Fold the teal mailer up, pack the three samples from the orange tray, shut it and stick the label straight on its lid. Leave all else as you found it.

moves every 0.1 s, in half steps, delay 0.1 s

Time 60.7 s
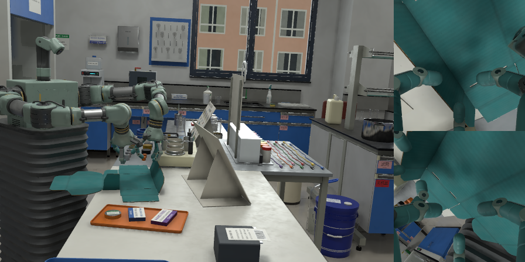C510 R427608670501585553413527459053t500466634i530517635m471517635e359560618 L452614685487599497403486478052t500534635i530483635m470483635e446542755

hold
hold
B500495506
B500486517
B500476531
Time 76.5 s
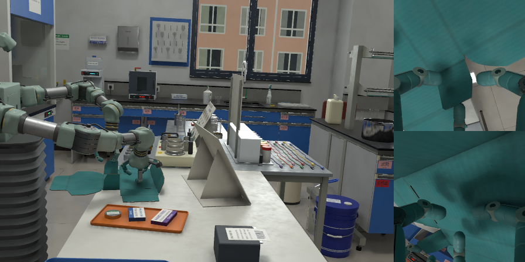C510 R439632674481585549435527429040t500472632i524514633m475514633e407575591 L404622698496599487403494479052t500534635i530483635m471483634e360545755

L492504543490502499500
Ri527506506 L489532564486502497500
Ri527506506 L490556560484502499500m501500500
L494572535487500499500m498500501
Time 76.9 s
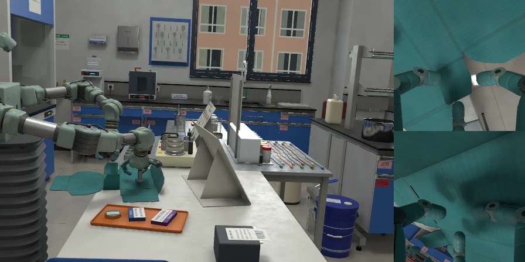C510 R439632674481585549435527429040t500472632i523513633m475514633e407575591 L402622702497598482402493480050t500534635i530483635m474483634e355547760

L500570511490500499500m497500501
L505548483497500500500m497500501
L508526466503500500500
L508506460509500503500
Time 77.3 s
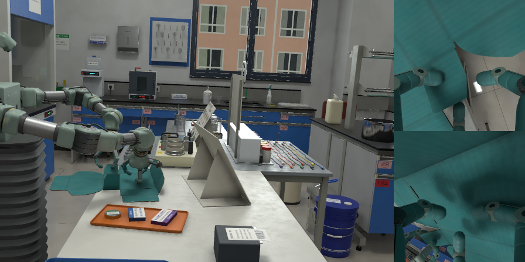C510 R439632674481585549435527429040t500472632i523513633m475514633e406575591 L402634705497597476402493481051t500534635i530483635m472483635e354556762

L506494462511500505500m499500500
L503476462514500505500
L501458456514500503500
L497452445
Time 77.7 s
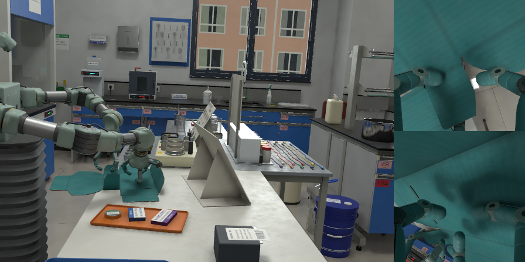C510 R439632674481585549435527429040t500472632i523513633m475514633e407575591 L402633699495598483402492480051t500534635i530483635m471483635e360552756

L500458436504500498500
L506474428496500499500
L511490425491500497500
L511512428487500499500m502501500
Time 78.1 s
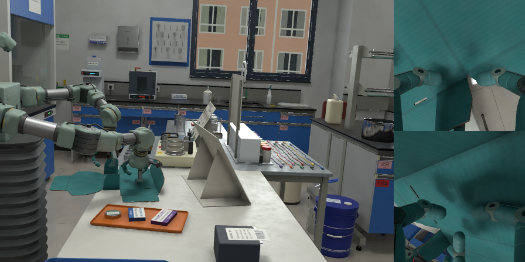C510 R439632674481585549435527429040t500472632i523513633m475514633e407575591 L402626688496599485402493480053t500534635i530483635m469482635e365549750

L513528435486500497500
L512536450486500497500
L511536466486500497500m503501499
L505526483
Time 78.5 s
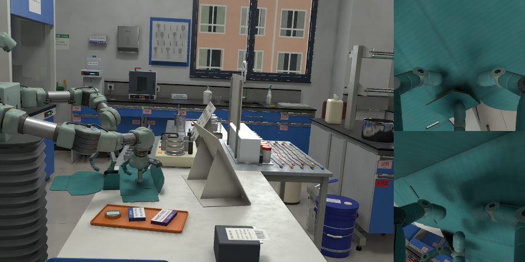C510 R439632674481585549435527429040t500472632i523513633m475514633e407575591 L404630678497598478402493481052t500534635i530483635m470483635e368554747

L501508496
L499470516506500500500m501500500
L495432534511500503500m500499501
L495398545516500504500
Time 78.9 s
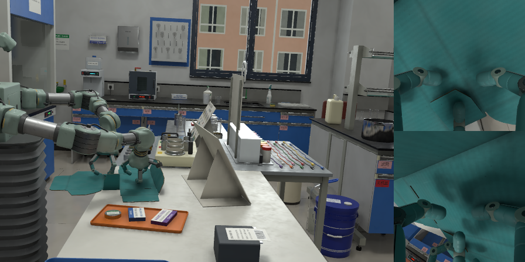C510 R439632674481585549435527429040t500472632i523513633m475514633e406575591 L404630677498597476402493481050t500534635i530483635m472484634e367553747

L494390544513500504500m499499501
L495420528m499500500
L499458513
Ri527506505 L502490504501500501500m499500500
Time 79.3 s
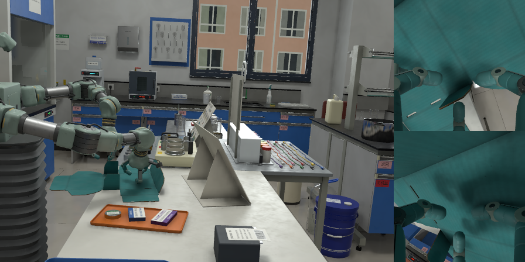C510 R439632674481585549436527429040t500472632i523513633m475514633e406575591 L403614684497598482402493480051t500534635i530483635m471483635e364542750

hold
hold
hold
L501500499
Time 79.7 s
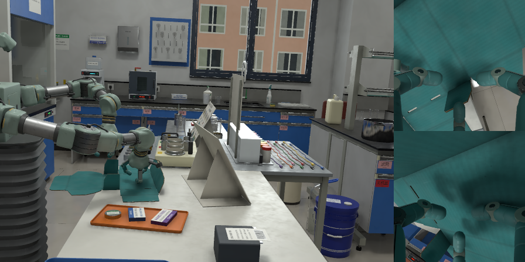C510 R439632674481585549435527429039t500472632i523513633m475514633e406575591 L403613684496598483402493480051t500534635i530483635m471483635e364542750

hold
Ri528506506
Re497516500
R496542499e501500501 L503500500
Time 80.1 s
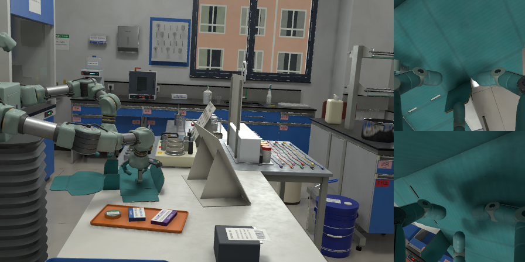C510 R439632674481585549435527429039t500472632i523513633m475514633e407574591 L403613684496598483402493480051t500534635i530483635m471483635e365542749

Ri528507506e503494503
Re500494500
Re500496503
Re500498506
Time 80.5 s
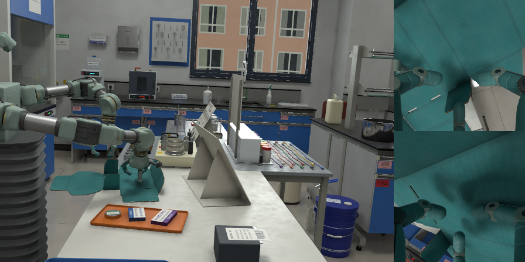C510 R439632674481585549435527429039t500472632i523513633m475514633e408566591 L403613684496598483402493480051t500534635i530483635m471483635e365542749

Re499500507
hold
hold
hold
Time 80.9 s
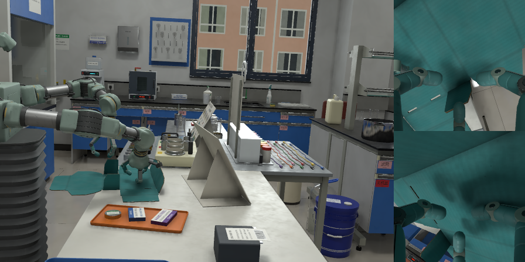C510 R439632674481585549435527429039t500472632i523513633m475514633e408561593 L403613684496598483402493480051t500534635i530483635m471483635e365542749

hold
R494538497509496505500
R494528494503498503500
R496524493499498501500
R496528493
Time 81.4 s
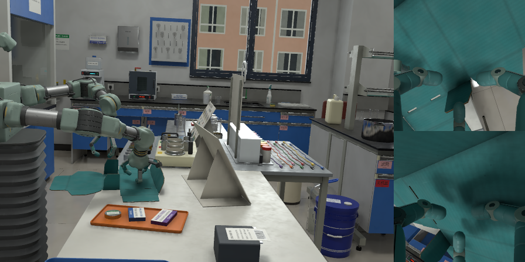C510 R438632674482587547435525428040t500472632i525513634m475514633e409560594 L403613684496598483402493480051t500534635i530483635m471483635e364542749

R497532492503498503500i526508505
R498536490i525508504
R498538490
R498538490i524509504
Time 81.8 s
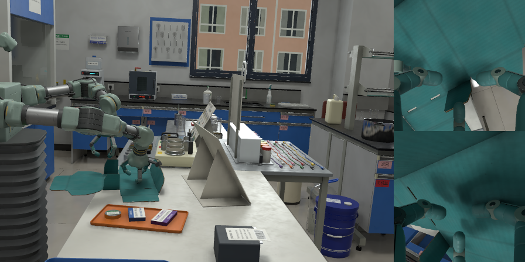C510 R438632674483587545435525428040t500472632i525512634m475514633e409559594 L403613684496598483402493480051t500534635i530483635m471483635e364542750

R498538490i524509504
hold
hold
Ri524510505 L509502511503472508500t500499499i499500499m500500499
R497538492 L515504525506444517500i499500500m500501500
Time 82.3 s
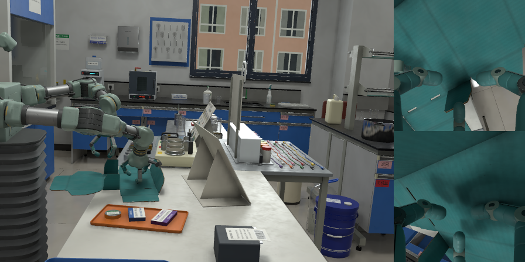C510 R438633674483588545436524428039t500472632i524512633m475514633e408559594 L403613685496598483403492477051t500534635i530483634m471483635e365542749

R497540492i524511505 L516510529509422522500t500497499i496502499m504502499
L512512522510416524500t500498498i498501498m502501498
L506512514510416524500t500498499i496502498m504502498
L504506510512416522500i499500499m500500499
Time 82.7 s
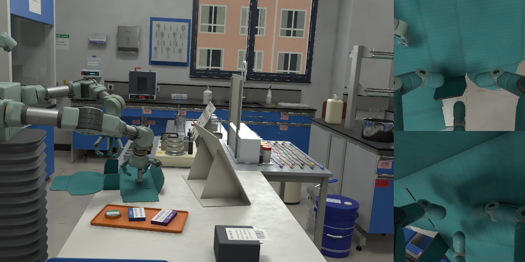C510 R439633674483588545436525428039t500472632i523512632m475514633e408559595 L405615689491598485422483439046t500531633i527484633m473485633e365543749

Ri526511506 L503498511515416522500t500497499i496502498m504502498
Ri526512506 L502494513516416521500t500499500i500501500m499500500
L502496513519416521500i497502499m503502499
Ri526512507 L500502514519416521500i501500501m499500501
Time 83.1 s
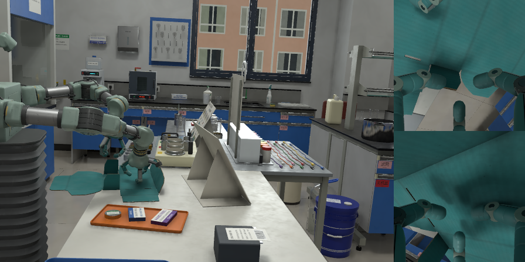C510 R439633674483588545436525427039t500472632i523512632m475514633e408559595 L404615692484598487470483406042t500530633i525486632m475486632e366544748

L499510513519416521500
Ri527512507 L499516513520422519500
Ri527513507 L497514509514446514500
L500508503
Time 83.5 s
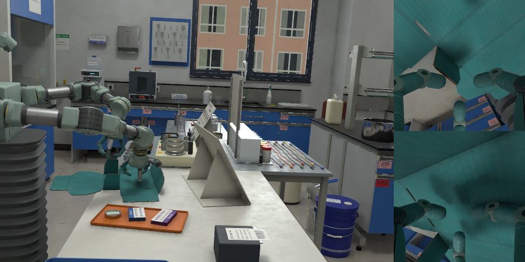C510 R439633674483588545436525427039t500472632i523513632m475514633e408559595 L404617694479597489517492402042t500530633i525486633m475486633e367545747

L500502500503492503500
hold
Ri528513507
hold
hold
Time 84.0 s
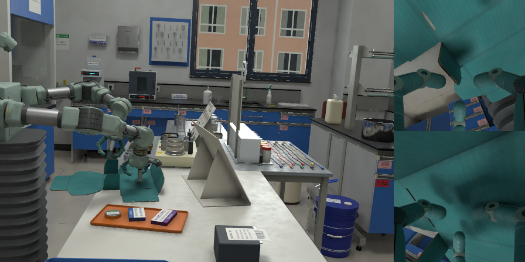C510 R439633674483588545436525427039t500472632i523513633m475514633e408559595 L404617695478597489520494402042t500530633i525486633m475486633e367545747

L504502496
L506502497
R496540490 L506502497
hold
hold
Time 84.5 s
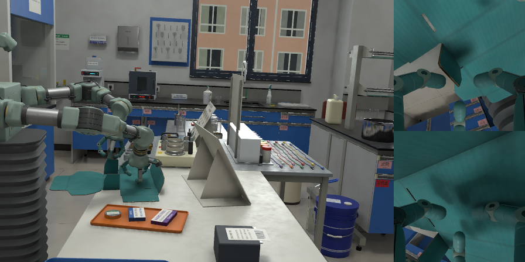C510 R439633674483588545436525427039t500472632i523513633m475514633e408559595 L404617695478597489520494402042t500530633i525486633m475486633e367546747

L500520497t500499500m501500500
L497538497501498501500
L497554497t500496499i497502499m504502499
Ri528513506 L500554497t500497500i498501500m502501500
L501540499t500497499i497501499m503502499
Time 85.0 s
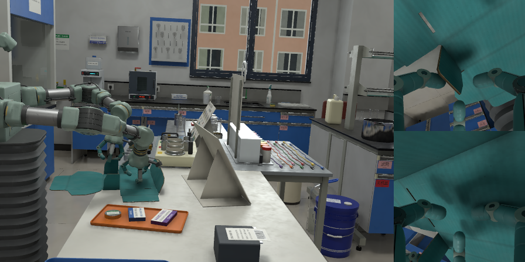C510 R439633674483588545436525427039t500472632i523513633m475514633e408559595 L403624694478597490521494402039t500528632i524486632m477486632e368550747

Lt500501500i500499500m500500501
Lt500500501i500500501m499500500
Lt500497501i497502501m503502501
Lt500495500m504503500
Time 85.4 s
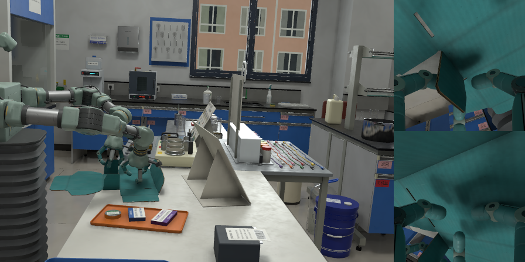C510 R439633674483588545436525427039t500472632i523513633m475514633e408559595 L404628694478597490521494402037t500527632i523486632m478487633e368552747

Ri528514506 Lt500495500i495503500
Lt500496500i495503500m505503500
Lt500497500i495503500m505502500
Lt500497500i495503500m505502500
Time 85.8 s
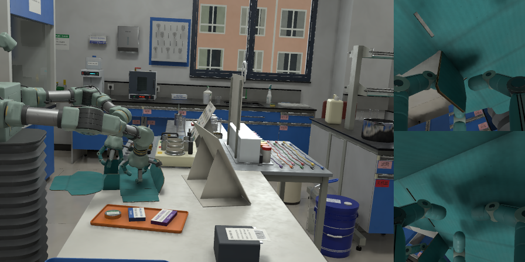C510 R439633674483588545436525427039t500472632i523513633m475514633e408559595 L403628694478597490521494402025t500521633i518490633m482490633e368552747

Lt500497500i495503500m505502500
Lt500496500i495503500m505503500
Lt500496500i495503500m505503500
Lt500495500i495503500m505503500
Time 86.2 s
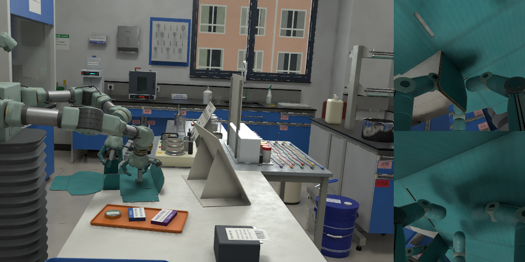C510 R439633674483588545436525427039t500472632i523513633m475514633e408559595 L403628694478597490521494402014t500517633i513493633m488493633e368552747

Lt500495499i495503499m505503499
Lt500495499i495503499m505503499
Lt500495500i495503500m505503500
Ri529513506 Lt500500499i499501499m500501499
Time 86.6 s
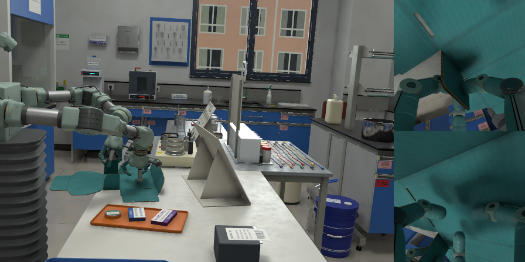C510 R439633674483588545436525427039t500472632i523513633m475514633e408559595 L403628695478597490521494402004t500513633i508495633m493495633e368552747

Lt500498498i497502497m503502497
Lt500496496i495504494m505504494
Lt500495496i493504494m507504494
Lt500495497
Lt500495497i493504495m507504495
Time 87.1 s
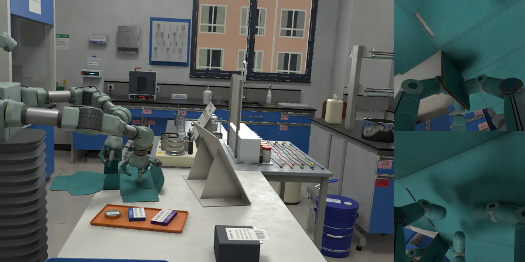C510 R439633674483588545436525427039t500472632i523513633m475514633e408559595 L403628695478597490521495402001t500511632i506496632m494496632e368552747

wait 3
L514488508500498503500
L529476519502494504500
L549470522502488507500
L564472514503484508500
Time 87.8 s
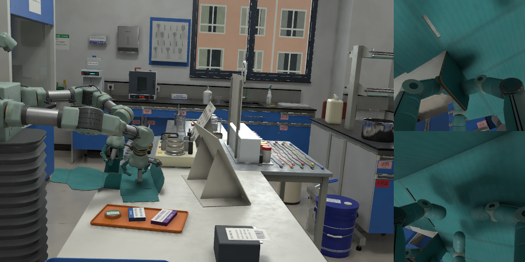C510 R439633674483588545436525427039t500472632i523513633m475514633e408559595 L406625697476597489523495403001t500511632i506496632m494496632e368551746

L575484506497486509500t500495497m507504495
Ri528515506 L581496503493492507500i494504495
L579514501487500505500
L575526500484510502500
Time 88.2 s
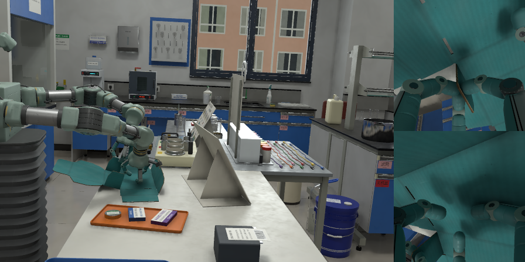C510 R439633674483588545436525427039t500472632i524512633m475514633e408559595 L417623698472595485530494405001t500512632i506496632m494495632e373550739

L562536496480520498500
Ri528516506 L548536491477528492500
L529528484473538485500t500494496
Ri528516506 L514516477468548478500i494505495
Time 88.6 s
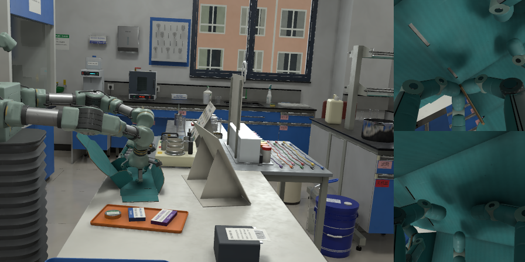C510 R439633674483588545436525427039t500472632i523512633m475514633e408559595 L427628697471593477518482403002t500513633i505495632m494495632e378556729

L504508473467554474500
L499504472467554471500
Ri527516506 L498504473467554468500
L497502475468552470500
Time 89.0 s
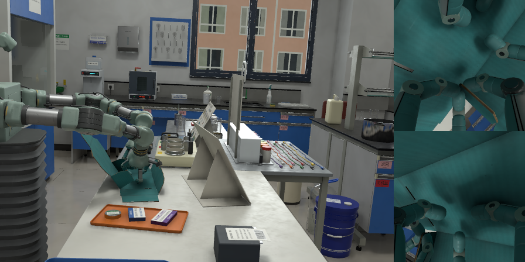C510 R439633674484588545436525427039t500472632i523513633m475514633e408559595 L427629692478592466480462410003t500515635i506496632m494495631e376560734

L498502482477538478500
hold
Ri527516506
hold
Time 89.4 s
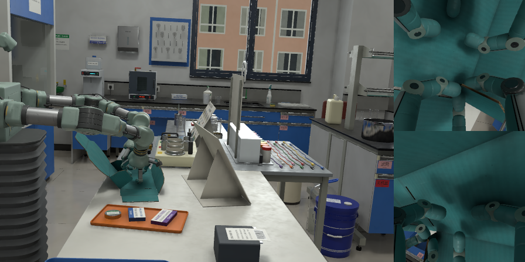C510 R439633674484588545436525427039t500472632i523513633m475514633e408559595 L427629690481590461462457418004t500516636i505496631m493495631e374561737

L503500494
L503502494t500488491i493505494m509506495
L503506494t500483487i487508488m515509490
L503512494t500480483i483511482m519512484
L504518496
L503520497t500480483m519511485
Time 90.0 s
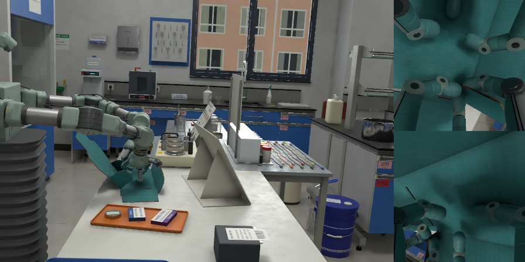C510 R439633674483588545436525427039t500472632i523513633m475514633e408559595 L427630690481590461462457418003t500515635i505498631m493496630e374562737

L501522496i483509484m519510486
L500524497
Ri527517506 L499526499
L499526499i482509484m518509488
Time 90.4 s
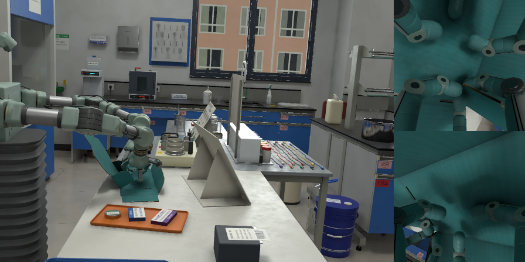C510 R439633674483588545436525427039t500472632i523513633m475514633e408559595 L428631690481590461462457418002t500515635i505499630m493497629e374563736

hold
hold
L496516502
Lt500479482m517508489
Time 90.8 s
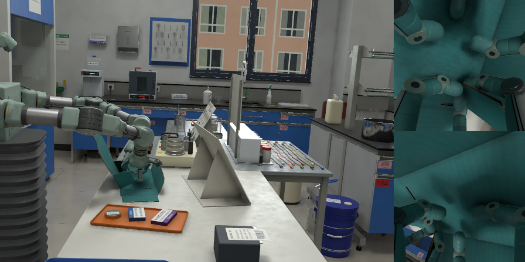C510 R439633674483588545436525427039t500472632i523513633m475514633e408559595 L428633689481590461462457418002t500515635i506500630m494497629e375564735

hold
hold
L496518502
L494522503
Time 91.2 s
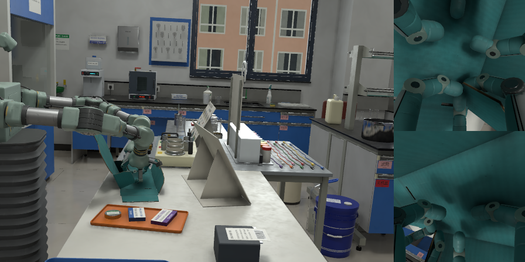C510 R439633674483588545436525427039t500472632i523513633m475514633e408559595 L428633689481590461462457418002t500515635i506500630m494497629e375564735

L494528503m516508490
L494528503
L496526504i482507486m517510486
L496526507
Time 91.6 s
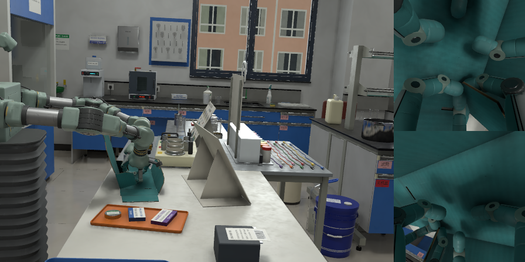C510 R439633674483588545436525427039t500472632i523513633m475514633e408559595 L428635689481590461462456419001t500514635i506500629m496498629e375565735

L495526509
L493528507
L493530507
Lt500481485
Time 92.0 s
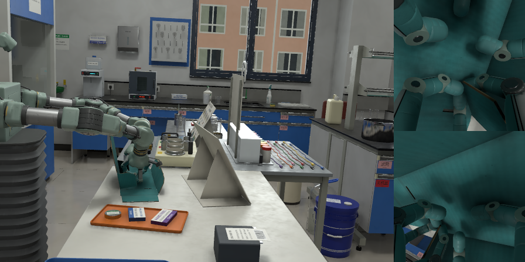C510 R439633674483588545436525427039t500472632i523513633m475514633e408559595 L428636689482590460462456418001t500514635i507501629m496499629e375566734

hold
R494542492
Ri527518506 L493528504
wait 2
R496536490504500504500 L493532504
R496530490500500503500 L493534504
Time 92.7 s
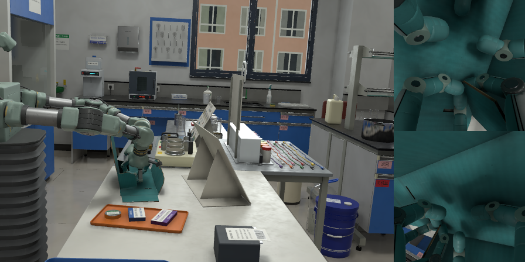C510 R439633674484588545436525427039t500472632i523513633m475514633e408559595 L428636689482590461462457418001t500515635i507502629m497499629e375566734

R497524489500500503500 L493536504
R498516484497504506500i525518505m501500500
R498504470488522519500
R498490456477542533500i516512504 L492536503500502500500
